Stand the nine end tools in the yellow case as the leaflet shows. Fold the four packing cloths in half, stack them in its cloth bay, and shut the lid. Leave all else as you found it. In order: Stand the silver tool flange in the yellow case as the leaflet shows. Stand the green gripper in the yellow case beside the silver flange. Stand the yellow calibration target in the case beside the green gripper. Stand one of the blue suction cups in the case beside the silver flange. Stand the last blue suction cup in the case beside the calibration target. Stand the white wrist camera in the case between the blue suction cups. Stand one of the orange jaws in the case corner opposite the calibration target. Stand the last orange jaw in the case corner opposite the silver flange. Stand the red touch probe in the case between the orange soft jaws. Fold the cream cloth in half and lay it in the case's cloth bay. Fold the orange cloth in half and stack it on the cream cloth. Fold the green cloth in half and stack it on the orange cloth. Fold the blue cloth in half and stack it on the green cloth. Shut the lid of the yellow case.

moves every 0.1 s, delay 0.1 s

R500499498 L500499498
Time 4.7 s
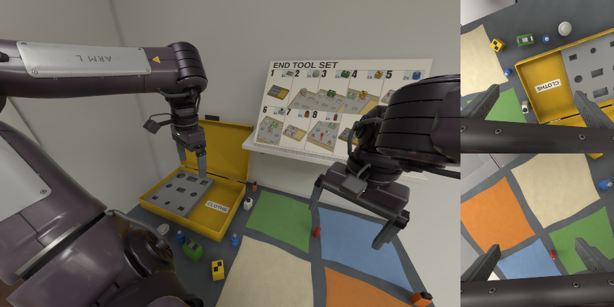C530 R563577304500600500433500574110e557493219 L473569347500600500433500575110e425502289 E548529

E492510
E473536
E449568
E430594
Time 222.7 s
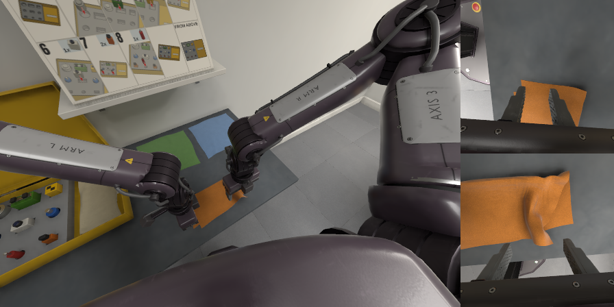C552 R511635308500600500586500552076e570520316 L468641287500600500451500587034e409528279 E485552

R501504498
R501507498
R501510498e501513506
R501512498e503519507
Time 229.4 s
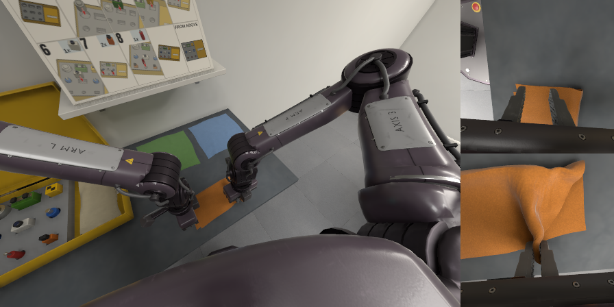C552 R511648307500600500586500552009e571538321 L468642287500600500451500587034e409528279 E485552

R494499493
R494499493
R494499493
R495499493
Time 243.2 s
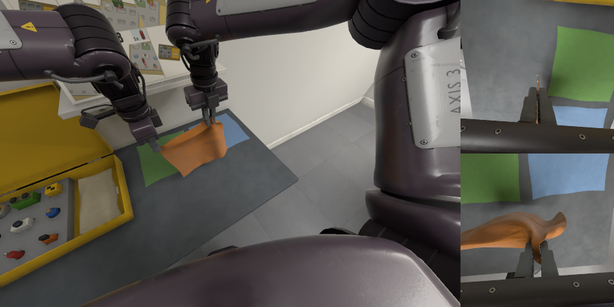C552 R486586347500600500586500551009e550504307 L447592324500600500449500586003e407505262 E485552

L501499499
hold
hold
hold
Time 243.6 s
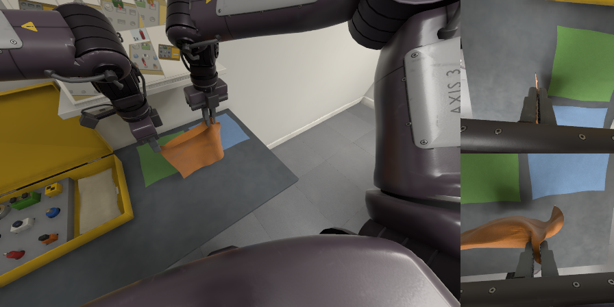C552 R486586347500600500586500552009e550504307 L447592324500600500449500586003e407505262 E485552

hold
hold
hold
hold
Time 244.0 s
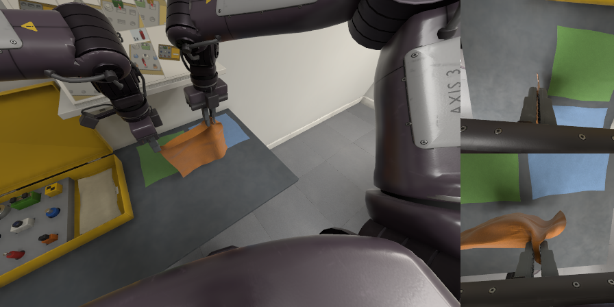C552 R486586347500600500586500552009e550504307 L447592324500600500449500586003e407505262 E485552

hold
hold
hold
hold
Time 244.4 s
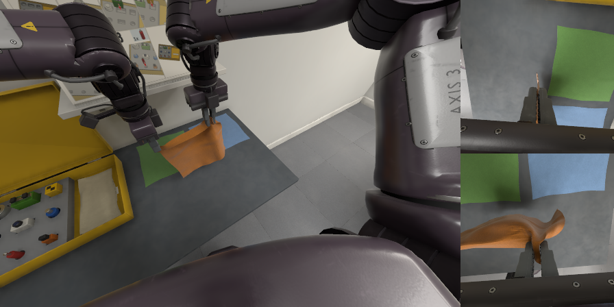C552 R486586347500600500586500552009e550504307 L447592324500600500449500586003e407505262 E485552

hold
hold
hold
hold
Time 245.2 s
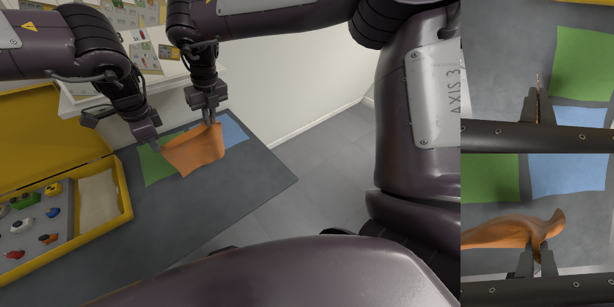C552 R486586347500600500586500552009e550504307 L447592324500600500449500586003e407505262 E485552

hold
hold
hold
hold
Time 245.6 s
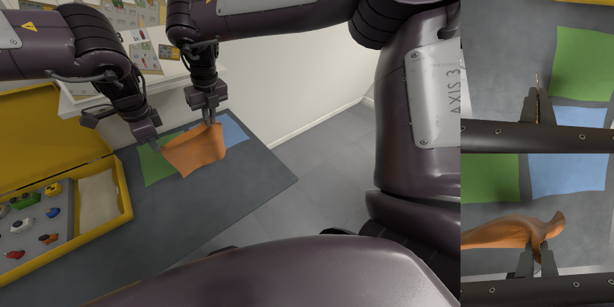C552 R486586347500600500586500552009e550504307 L447592324500600500449500586003e407505262 E485552

R500500502 L499500502
R499502505 L497501505e505499504
R497504508 L496503508
R496506509 L495505508
R500511502 L497509505500499499500
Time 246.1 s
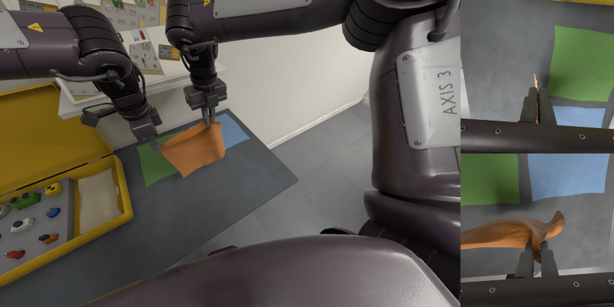C552 R485588350500600500586500552009e548505308 L446593326500600500449500586003e408505263 E485552

R504515494 L500513500
R508515489 L503514494
R509514487 L507514489
R509514486 L508513487
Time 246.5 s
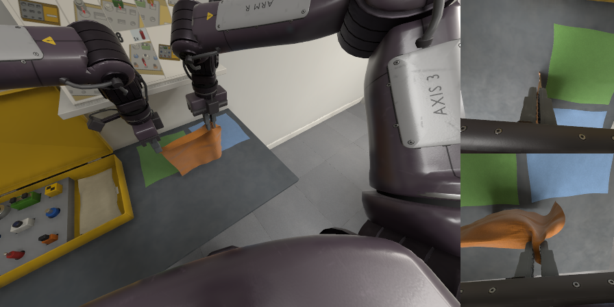C552 R486594349500600500586500552009e551508309 L445598327501600500448501585003e407508264 E485552

R508515486 L508513487
R508515487 L507514488
R508514487 L507514488
R508514486 L508513487
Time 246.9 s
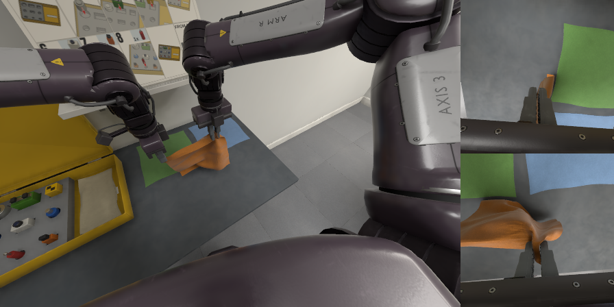C552 R490600343500600500586500552009e556510312 L448604322500600500448500585003e404511265 E485552

R508514486 L508513486e501503503
R509513486 L508513486
R509513486 L507512487
R508514486 L508512487
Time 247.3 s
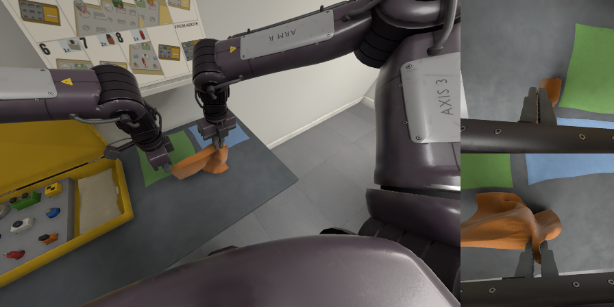C552 R493607337500600500586500552009e560513313 L451610316500600500448500585003e404512265 E485552

R508514486 L508513487
R508513486 L507513487
R508513486 L508513487
R509514486 L508513487
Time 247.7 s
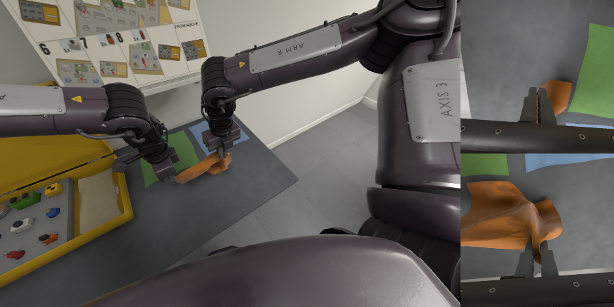C552 R496612332500600500586500552009e564515314 L454616312500600500448500585003e403515267 E485552

R509514486e504504502 L508513486
R508514486 L508513487
R508513486 L507513487
R508514486 L507513487
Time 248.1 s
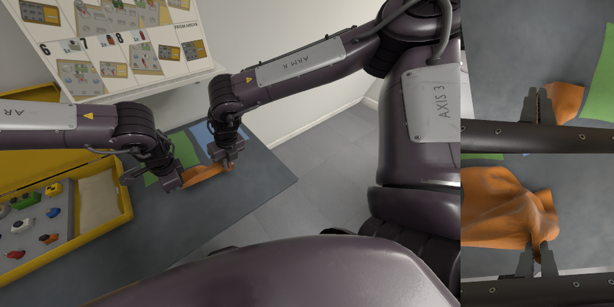C552 R500620326500600500586500552009e566517315 L458623305500600500448500585003e403518269 E485552

R508514486 L508513486
R508514486 L508512487
R508514487 L507512487e506505507
R508514486 L507513487
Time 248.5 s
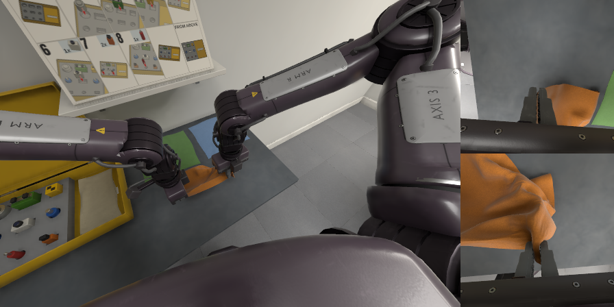C552 R503626320500600500586500552009e569521316 L461629300500600500448500585003e404521272 E485552

R508513486 L508513487
R507514487 L508513487
R507514486 L507513487
R508514486 L507513487
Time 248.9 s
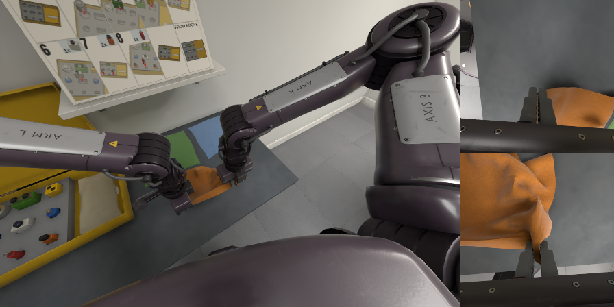C552 R507633315500600500586500552009e570524318 L465635295500600500448500585003e406524275 E485552

R508514486 L508512487
R508514487e499506502 L508513486
R508514487e498506502 L507513487
R507514486e503515504 L507513487
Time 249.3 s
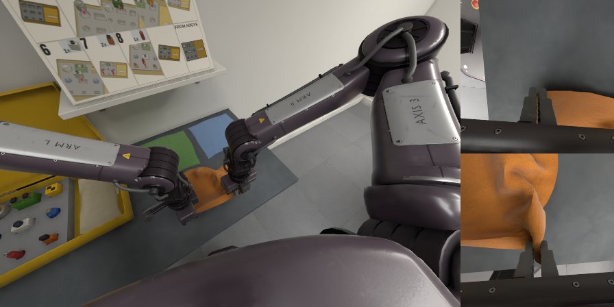C552 R510639309500600500586500551009e570527319 L468640289500600500448500585003e408528279 E485552

R507513486e507521505 L507512487
R507511489e504517503 L506510489
R506509491 L505508491
R504507493 L504506493
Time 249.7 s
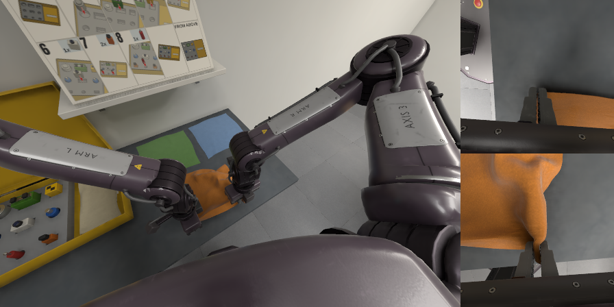C552 R513644304500600500586500552009e572533320 L471645285500600500448500585003e411532282 E485552

R502504495 L502504495
hold
hold
L500501500
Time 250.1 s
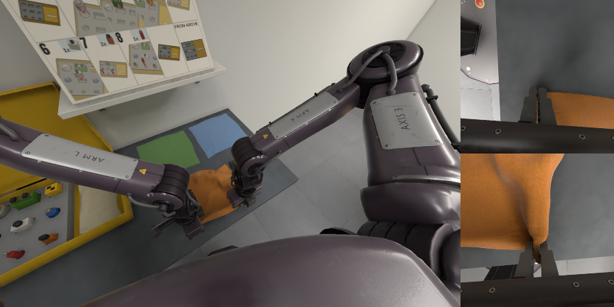C552 R514647302500600500586500552009e572535321 L472647282501600500448500585003e412534283 E485552

hold
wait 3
R499499500
hold
R499500499
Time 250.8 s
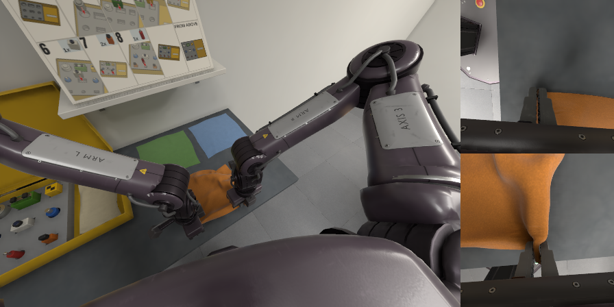C552 R514647302500600500586500552009e572535321 L472647282501600500448501585003e412534283 E485552

hold
hold
R500499500500500500540 L499501500500500501528
R500499499500500500540
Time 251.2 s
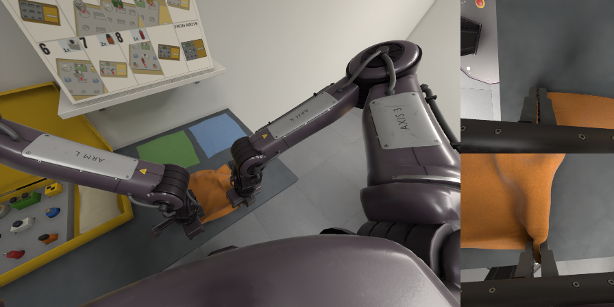C552 R514647302500600500586500552009e571535321 L472647282501600500448501585003e412534284 E485552

R500499499500500500540
R500500499500500500540
R500500499500500500540
R500499499500500500538
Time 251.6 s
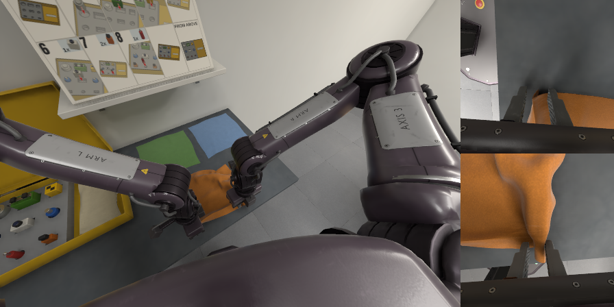C552 R514647302500600500586500552029e572535320 L472648282500600500448500585031e413534284 E485552

hold
hold
hold
hold
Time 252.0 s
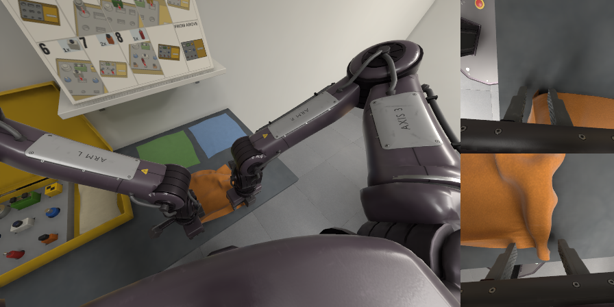C552 R514647302500600500586500552060e572535321 L472648282500600500448500585031e413534284 E485552

R500496499 L500497499e499495499
R501491499 L500494498e501493499
R502486499 L501490496
R502481500 L501487496
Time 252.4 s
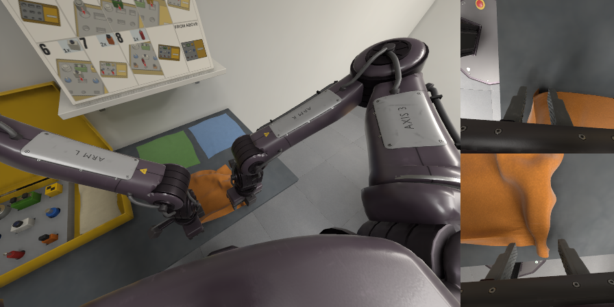C552 R514645302500600500586500551060e573534320 L472646282500600500448500585031e413533283 E485552

R503478501 L500484497501501499500
R504476503500502499500 L500482498
R505475506500505499500 L499481499500500500500
R505476509500508500500 L497482499
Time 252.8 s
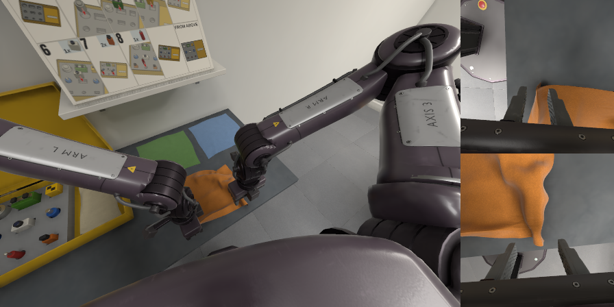C552 R516635303500600500587500550060e577529318 L472639281501600500449500586031e411528281 E485552

R504479511500511500500 L496482501
R504482513500513500500 L494483502
R503485514500514500500 L492484504
R503488514500514499500 L490485505e491489487
